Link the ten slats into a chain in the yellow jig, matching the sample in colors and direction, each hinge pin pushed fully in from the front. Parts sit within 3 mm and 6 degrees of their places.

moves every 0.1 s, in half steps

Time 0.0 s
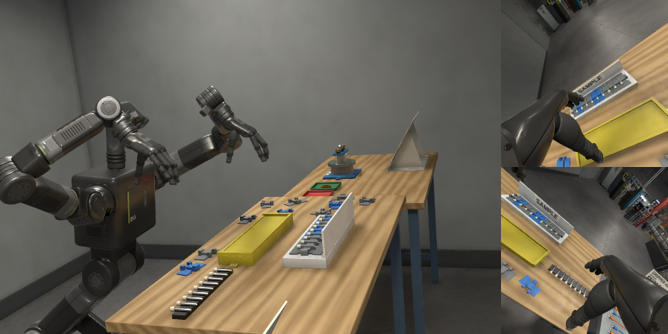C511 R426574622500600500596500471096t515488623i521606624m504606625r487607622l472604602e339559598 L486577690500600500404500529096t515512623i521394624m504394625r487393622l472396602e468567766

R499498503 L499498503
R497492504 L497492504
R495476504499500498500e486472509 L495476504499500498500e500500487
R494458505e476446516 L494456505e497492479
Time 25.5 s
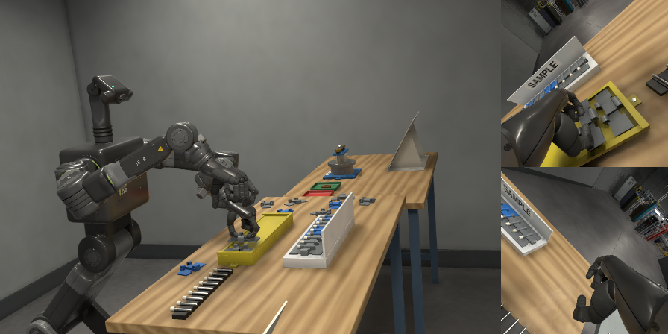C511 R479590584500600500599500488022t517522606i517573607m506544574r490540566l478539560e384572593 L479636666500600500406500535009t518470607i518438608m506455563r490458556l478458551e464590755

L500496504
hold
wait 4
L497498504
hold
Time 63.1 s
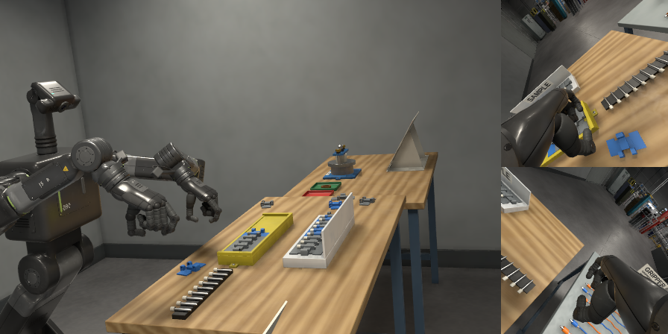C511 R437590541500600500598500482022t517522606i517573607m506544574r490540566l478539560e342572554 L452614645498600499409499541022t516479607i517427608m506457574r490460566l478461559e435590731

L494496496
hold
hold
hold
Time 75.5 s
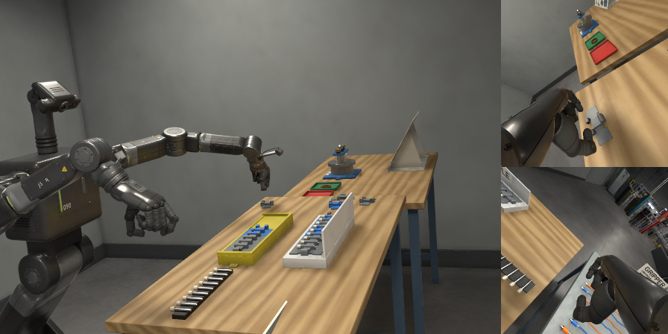C511 R436590540500600500598500482022t517522606i517573607m506544574r490540566l478539560e341572554 L499633812500600499482499402022t517479606i517428607m506457574r490460566l479461559e415570791

L501546520502490499500
L498524505
L497506499
hold
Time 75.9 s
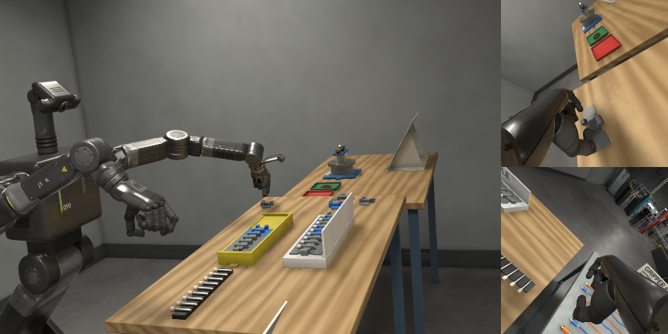C511 R436590540500600500598500482022t517522606i517573607m506544574r490540566l478539560e341572554 L499638813500600500484500401022t517479606i517428607m506457574r490460566l479461559e417573789

hold
hold
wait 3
L498496496
hold
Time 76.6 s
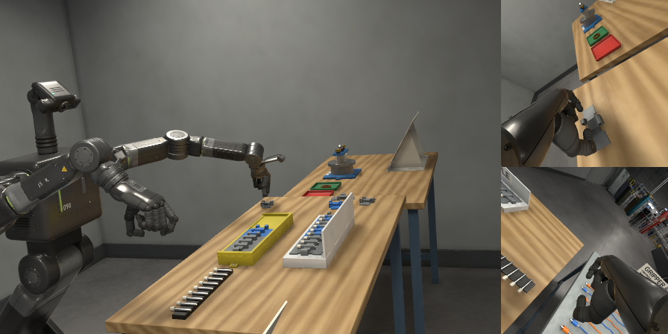C511 R436590540500600500598500482022t517522606i517573607m506544574r490540566l478539560e341572554 L499638813500600500484500401022t517479606i517428607m506457574r490460566l479461559e417573789

hold
hold
L494516501
L491536500500498500500
L492544502
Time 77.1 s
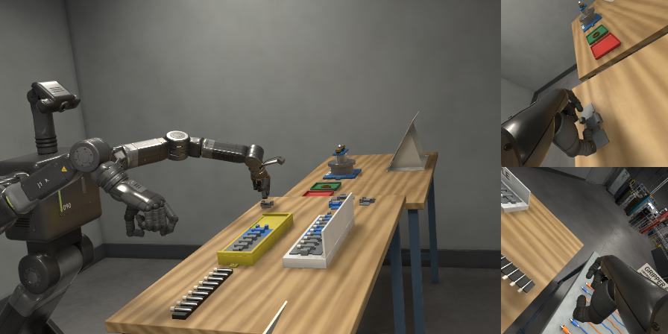C511 R436590540500600500598500482022t517522606i517573607m506544574r490540566l478539560e341572554 L498642813500600500485500401022t517479606i517428607m506457574r490460566l479461559e417574789

L496538500t500497500i500502500e511510490
L497524499t500495500i500505500
L497512499
Lt500497500i500505500
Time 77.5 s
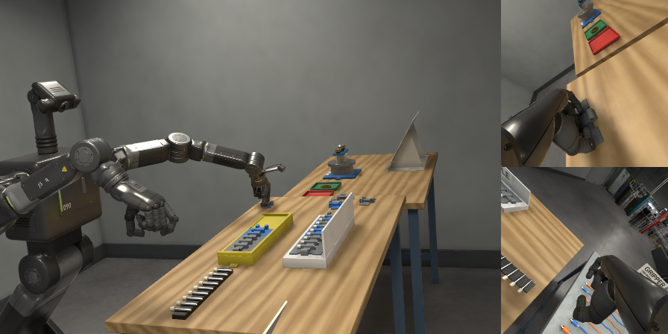C511 R436590540500600500598500482022t517522606i517573607m506544574r490540566l478539560e341572554 L498648813500600500485500401017t517476606i517431607m506457574r490460566l479461559e418575788

Lt500498500i500505500
Lt500498500
Lt500498500i500504501
Lt501497500i501505501
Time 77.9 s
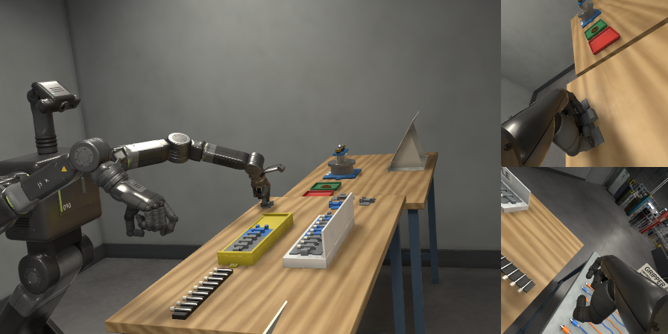C511 R436590540500600500598500482022t517522606i517573607m506544574r490540566l478539560e341572554 L498648813500600500485500401011t517472606i518436607m506457574r490460566l479461559e418576788

Lt501496500
Lt500500499i500501499
Lt500497498i500503498m500500499r500500499l500500499
Lt500494497i501506497m500500497r500500497l501500497
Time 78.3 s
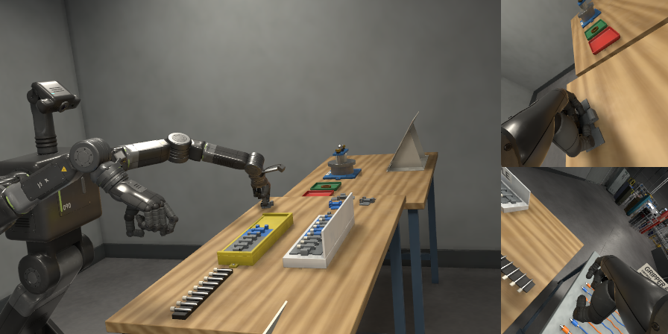C511 R436590540500600500598500482022t517522606i517573607m506544574r490540566l478539560e341572554 L498648813500600500485500401010t517472607i518438608m506457574r490460566l479461559e418576788

Lt500493497i501506497
L497494499t500492497i501508497m500500497r500500497l501499497
L499472498m500500497r500500497l501500497
L498444492500504500500i502509496m500500497l500500498
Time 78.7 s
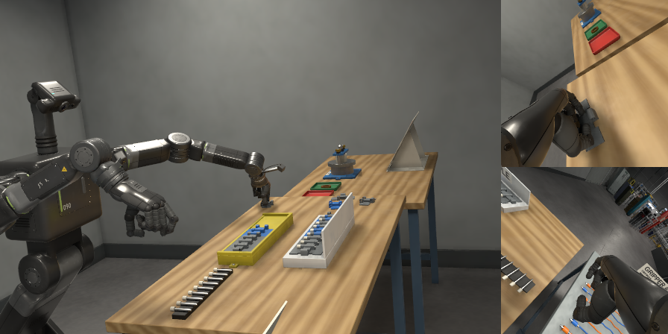C511 R436590540500600500598500482022t517522606i517573607m506544574r490540566l478539560e341572554 L498647813500600500485500401008t517470607i518438608m506456570r490460561l479460555e418575788

L498418463500520500500m500500497r500500497l500500498
L497412428500536500500
L496436393500552500500m500500497r500499497l500499498
L495468369500564500500e477484522
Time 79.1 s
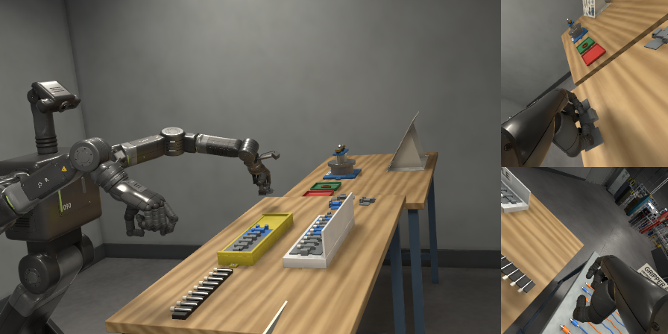C511 R436590540500600500598500482022t517522606i517573607m506544574r490540566l478539560e341572554 L498632800500600500464500407008t517470607i519438608m506456566r490460558l479460553e412569794

Re500498500 L495492360500570500500m500500497l500499498e486490513
L496498358498572501500m500499498r499499499e495490503
L494500361498572501500
L495496360498570501500
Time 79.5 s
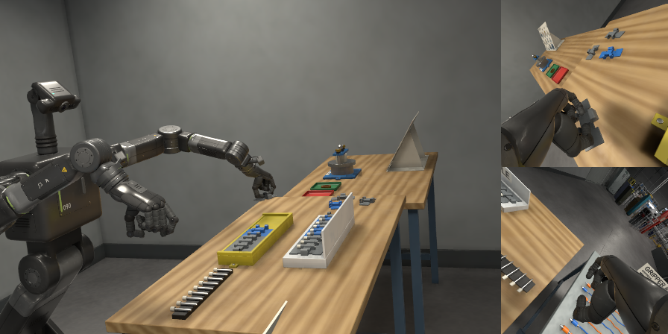C511 R436590540500600500598500482022t517522606i517573607m506544574r490540566l478539560e341572554 L497631772500600501424500435008t517470607i519438608m506456563r490459557l478459551e411567795

L495498359498570501500m500499499r500498499l500499499
L495500360498570501500e522494476
L495498360497572499500e525490473
L495498360497572499500e531488463
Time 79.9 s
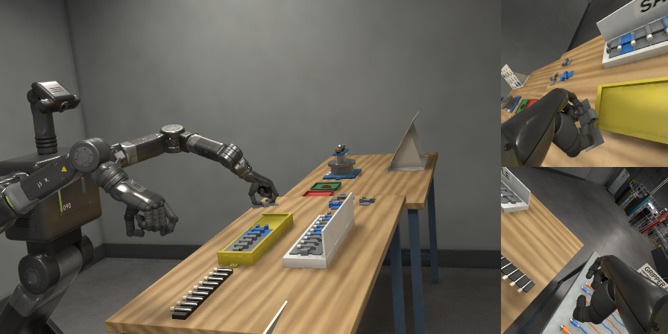C511 R436590540500600500598500482022t517522606i517573607m506544574r490540566l478539560e341572554 L496631747499600501404500473009t517470607i519438608m506455562r490457556l478458551e415566791

L495498359497572499500
L496500367500568500500
L498506390500554500500
L497516419498540501500
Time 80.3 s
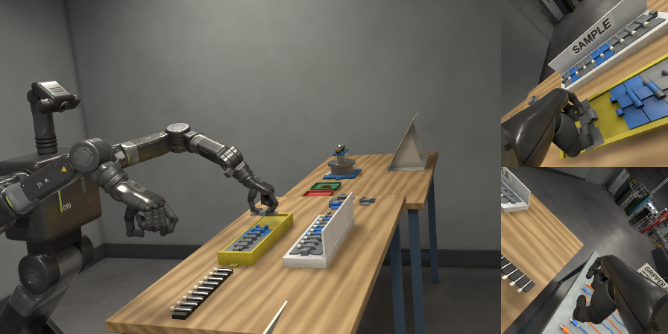C511 R436590540500600500598500482022t517522606i517573607m506544574r490540566l478539560e341572554 L496631719500600501402499522009t517470607i519438608m506455562r490457556l478458550e422565782

L497516457497522499500
L498512486
hold
hold
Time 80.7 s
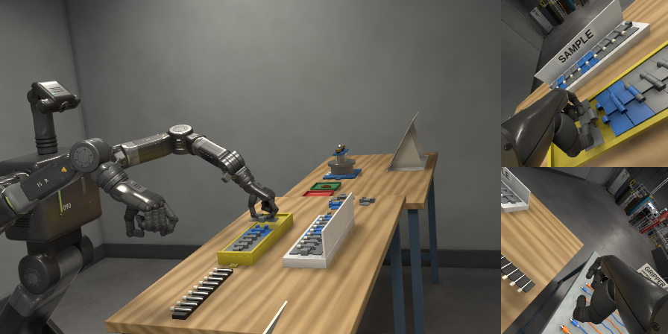C511 R436590540500600500598500482022t517522606i517573607m506544574r490540566l478539560e341572554 L495634711500600500406500535009t517470607i519438608m506455562r490457556l478458550e424567779

hold
hold
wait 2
L499500503
hold
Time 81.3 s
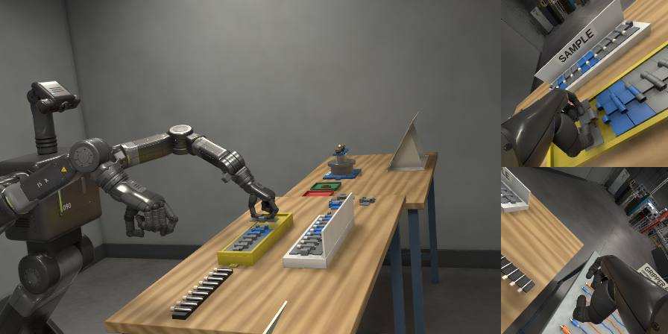C511 R436590540500600500598500482022t517522606i517573607m506544574r490540566l478539560e341572554 L496635711500600500406500535009t517470607i519438608m506455562r490457556l478458550e424567779

L499498503
hold
hold
L499508503495498498500
L497516504490496498500
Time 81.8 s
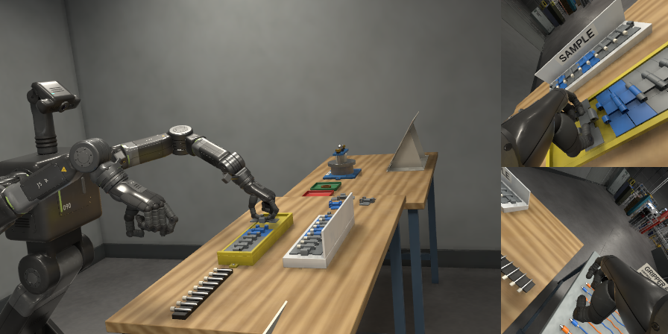C511 R436590540500600500598500482022t517522606i517573607m506544574r490540566l478539560e341572554 L496635711500600499406501534009t517470607i519438608m506455562r490457556l478458550e423567780

L497520504e496506506
L498514501t501494497e503502496
L501508497499500498500e504498494
L505502496e504500494
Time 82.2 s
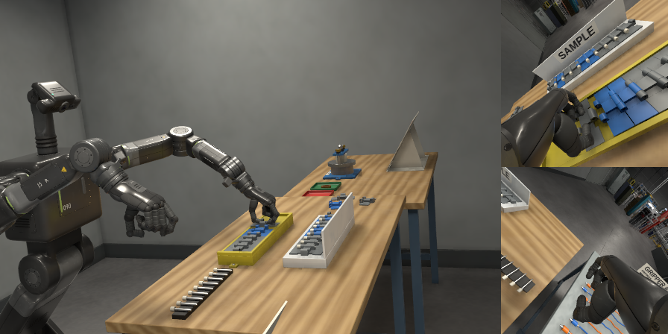C511 R436590540500600500598500482022t517522606i517573607m506544574r490540566l478539560e341572554 L496639711501600496406503533009t518470607i519438608m506455562r490457556l478458550e423568780

L503502496
L499506498
L497504493501500502500
L494500487502500504500
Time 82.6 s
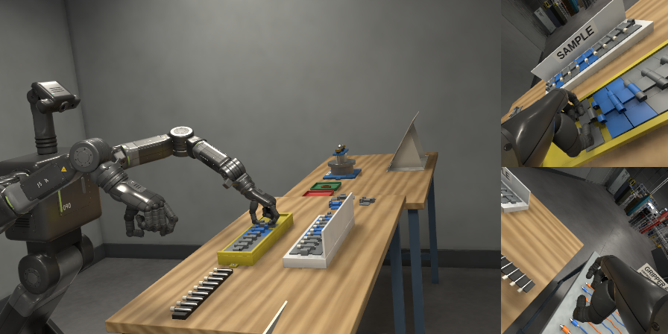C511 R436590540500600500598500482022t517522606i517573607m506544574r490540566l478539560e341572554 L496640710501600496406502533009t518470607i519438608m506455562r490457556l478458550e424569779

L495498485500502504500
L495498485500502504500t501495498i501507497
L496498491502502504500t500498499i500502499
L497500493t500501500i500499500
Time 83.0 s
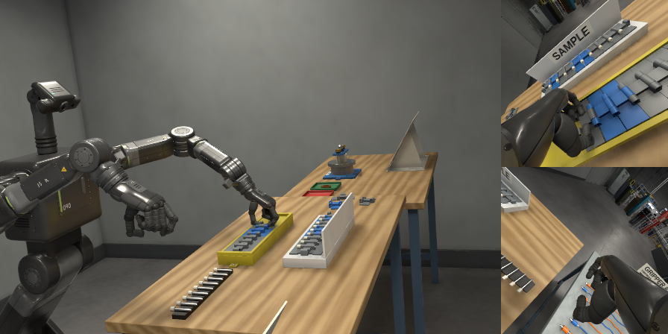C511 R436590540500600500598500482022t517522606i517573607m506544574r490540566l478539560e341572554 L495640708498600497406499534009t518470607i518438608m506455562r490457556l478458550e425569777

Li500498500
L500498500t500502500i500498500
L500498500t500503500i500497500
L500498500t499506500i499494500m500501502r500501501l500501501
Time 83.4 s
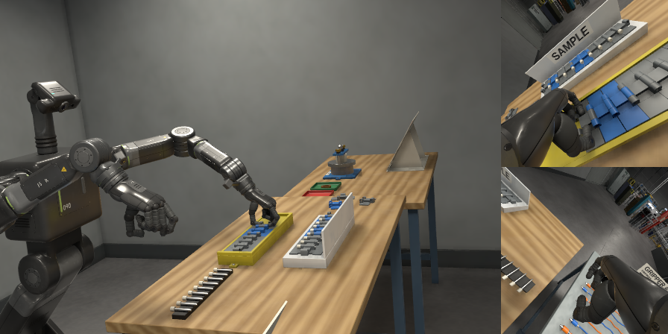C511 R436590540500600500598500482022t517522606i517573607m506544574r490540566l478539560e341572554 L495640707498600497406499534014t518473607i518435608m506455562r490457556l478458550e426569776

Lt499506500m500501505r500501502l501503503
Lt500502499m500501506r500502506l500501504
Lt500499499i499498499m500500506r500501504l500501503
L499484503m500500506l501500505
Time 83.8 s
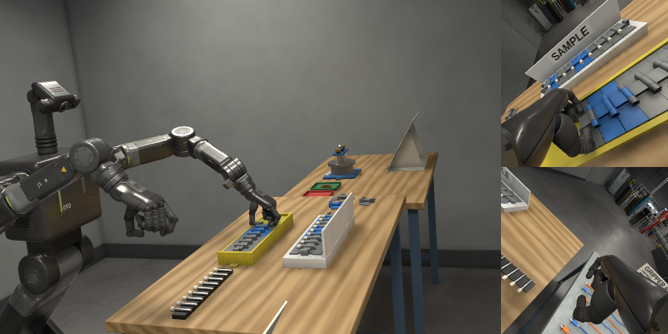C511 R436590540500600500598500482022t517522606i517573607m506544574r490540566l478539560e341572554 L495640707498600497406499534019t517477607i517431608m506456569r490459561l478460554e426569776

L498458501m500500505r500502503
L498422501t500502500i500498500r500502503l501500504
L498392501r500501503l500500502e488458508
L498386501500502500500t500502500i500498500e489456505
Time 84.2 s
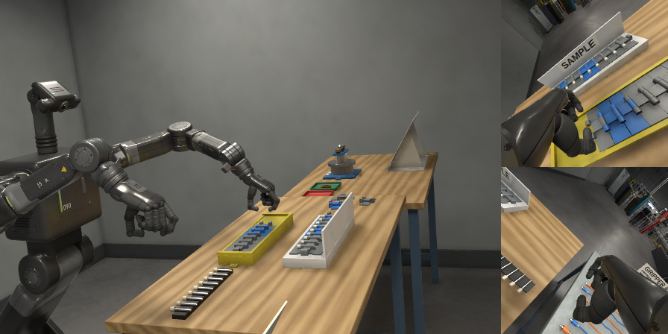C511 R436590540500600500598500482022t517522606i517573607m506544574r490540566l478539560e341572554 L495627707498600497406499534020t517478606i517429607m506456574r490461564l479461559e424564778

L498408501r500499501
L498444501r500499501
L498474501r500499501
hold
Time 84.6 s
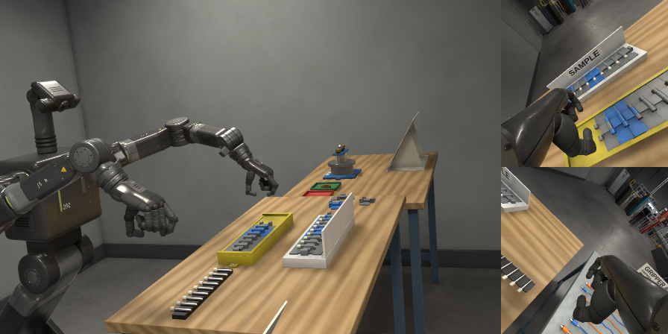C511 R436590539500600500598500482022t517522606i517573607m506544574r490540566l478539560e341572554 L495614707498600497406499535022t517478606i517428607m506456574r490460565l479461559e423559778

Lm500500501r500500501
hold
hold
B502503500
B505510500
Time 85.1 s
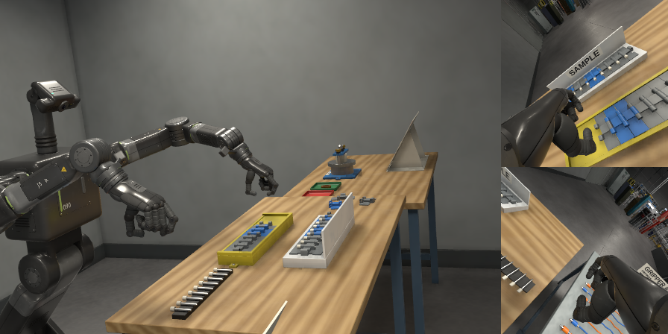C511 R436590540500600500598500482022t517522606i517573607m506544574r490540566l478539560e341572554 L495614707498600497406499535022t517478606i517428607m506456574r490460566l479461559e423559778

B509517500
B512524500
B515531500
B519537500
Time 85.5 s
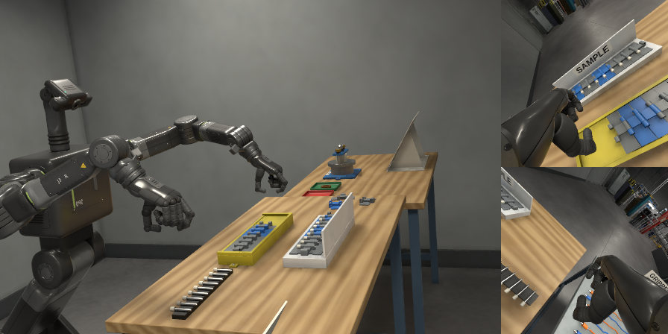C511 R446590549500600500598500482022t517522606i517573607m506544574r490540566l478539560e349572561 L505614716498600497406499535022t517478606i517428607m506456574r490460566l479461559e431559786

B522542500
B524547500
B526552500
B528555501
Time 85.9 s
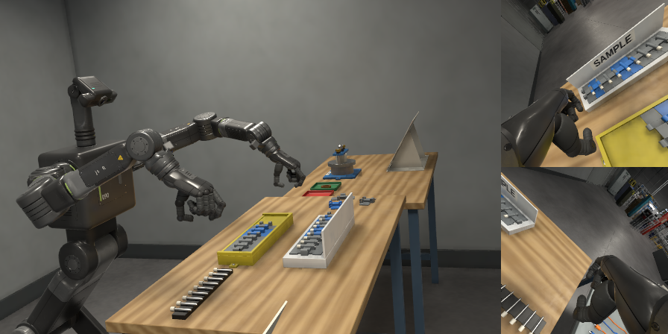C511 R463590564500600500598500482022t517522606i517573607m506544574r490540566l478539560e366572576 L522614732498600497406499535022t517478606i517428607m506456574r490460566l479461559e447559801

B530559501
B532562500
B533564500
B533564500
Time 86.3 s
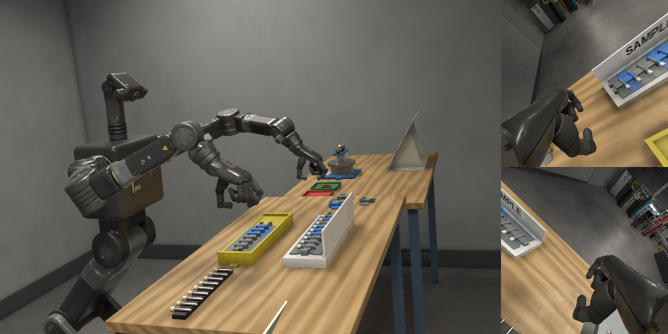C511 R482590582500600500598500482022t517522606i517573607m506544574r490540566l478539560e387572596 L542614750498600497406499535022t517478606i517428607m506456574r490460566l479461559e469559821

B533565501
B532563500
B531562500
B531561500
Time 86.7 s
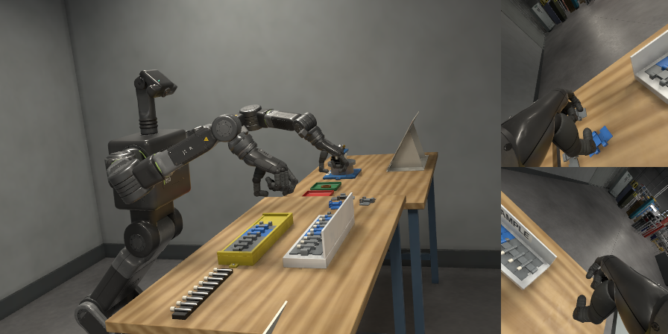C511 R505590603500600500598500482022t517522606i517573607m506544574r490540566l478539560e410572617 L564614771498600497406499535022t517478606i517428607m506456574r490460566l479461559e492559842

B529557501
B527553501
B525549500
B523545500
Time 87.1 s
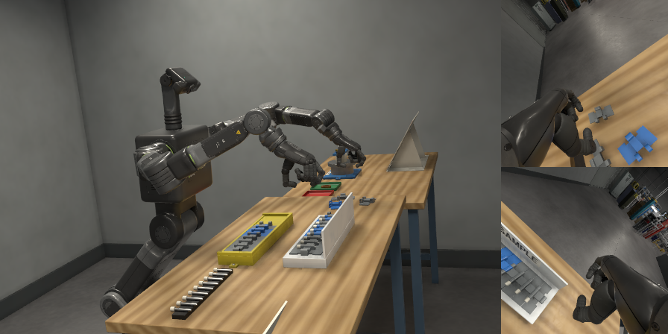C511 R527590624500600500598500482022t517522606i517573607m506544574r490540566l478539560e429572635 L586614791497600497406499535022t517478606i517428607m506456574r490460566l479461559e511559860

B520539500
B517533500
B514526500
B510520500
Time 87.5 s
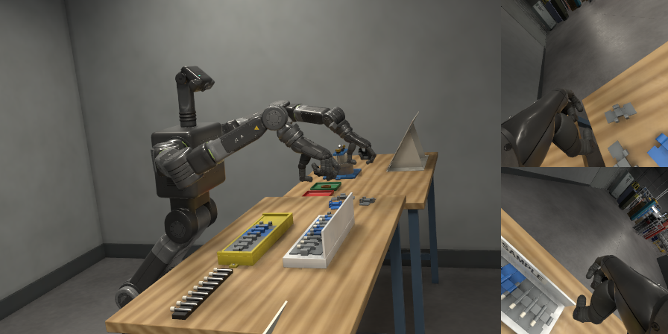C511 R538590634500600500598500482022t517522606i517573607m506544574r490540566l478539560e441572646 L597614802497600497406499535022t517478606i517428607m506456574r490460566l479461559e523559871

B506513500
B503506500
hold
hold
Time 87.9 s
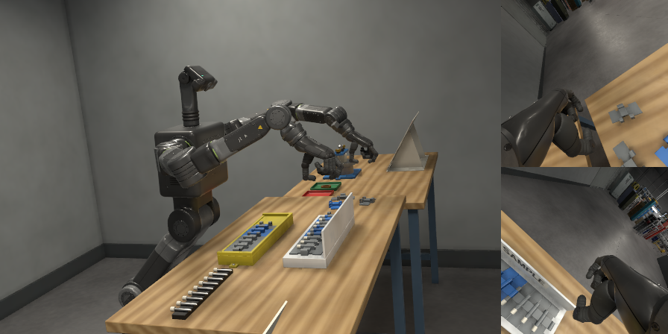C511 R539590635500600500598500482022t517522606i517573607m506544574r490540566l478539560e444572649 L598614803498600497406499535022t517478606i517428607m506456574r490460566l479461559e526559874

hold
hold
hold
hold
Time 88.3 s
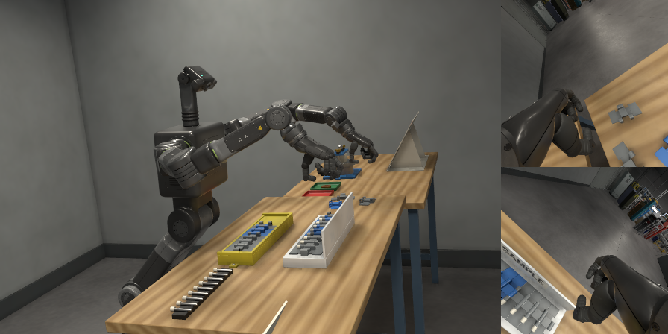C511 R540590635500600500598500482022t517522606i517573607m506544574r490540566l478539560e444572649 L598614803498600497406499535022t517478606i517428607m506456574r490460566l479461559e526559874

hold
hold
L494500501500518500500
L487504502500540500500
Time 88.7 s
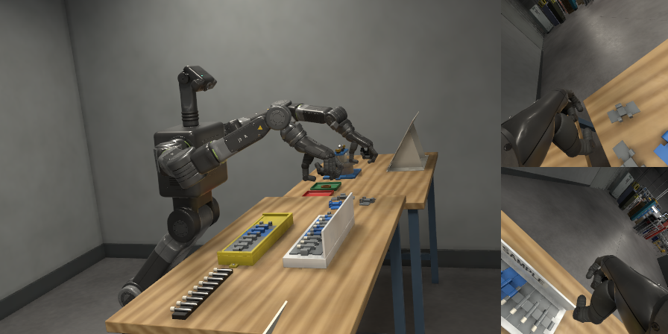C511 R540590635500600500598500482022t517522606i517573607m506544574r490540566l478539560e444572649 L598614803497600497409499542022t517478606i517428607m506456574r490460566l479461559e525559874

L482508504500564500500
L478508506499580498500
L477510507499590498500
L474512506499596498500
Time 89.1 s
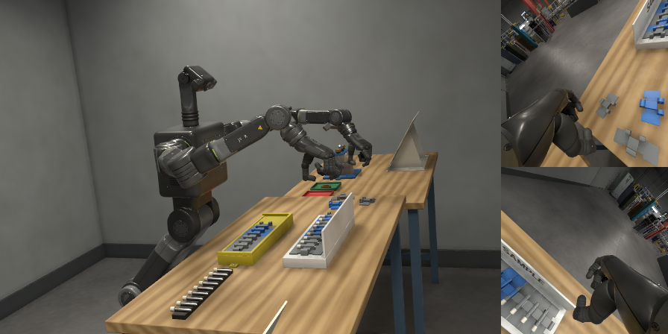C511 R540590635500600500598500482022t517522606i517573607m506544574r490540566l478539560e444572649 L594616804497600499438499579022t517478606i517428607m506456574r490460566l479461559e525566877

L473512504499598498500
L472512502499600498500
L470512503499600498500
L471512505499600498500
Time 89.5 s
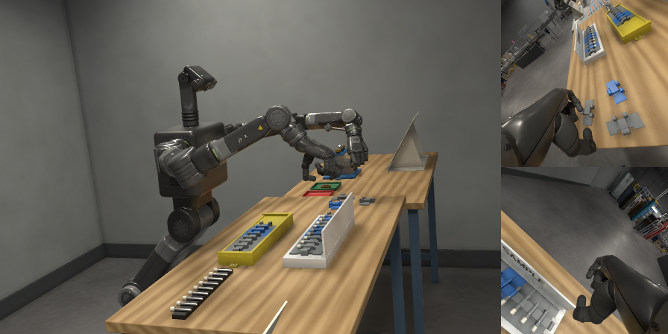C511 R540590635500600500598500482022t517522606i517573607m506544574r490540566l478539560e444572649 L588619805498600500511500599022t517478606i517428607m506456574r490460566l479461559e530572870

L471512505501598497500
L471512505502600499500e533502420
L471512505500602500500e530494415
L473510504500600500500e528494414
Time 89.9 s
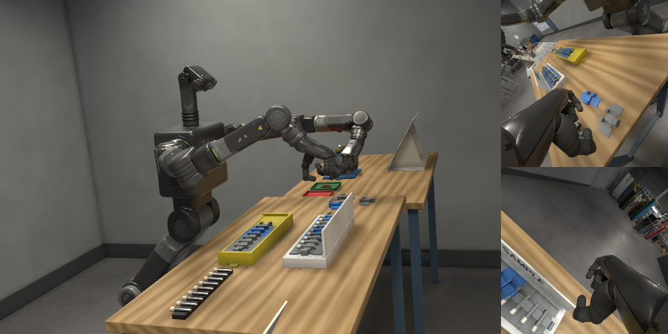C511 R540590635500600500598500482022t517522606i517573607m506544574r490540566l478539560e444572649 L583622805499600500572500569022t517478606i517428607m506456574r490460566l479461559e535574856

L473510504502598499500e519498424
L472514507502598499500e514498436
L473522508502598499500e509494449
L472530507502598499500e507486459
